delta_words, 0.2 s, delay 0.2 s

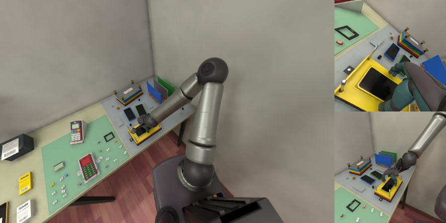R -161 693 390, 0 100 -1, -63 1 78, 79, tips 15 -1 124, 24 93 126, 7 93 125, -10 41 60, -22 40 54. Base. Camera 1600, 0 80 61, 100 0 0

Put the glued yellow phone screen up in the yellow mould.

R up 26 near 1 tipaway 0 close 1t500501500i500501500m500500500r500500504l500499504 B500500500
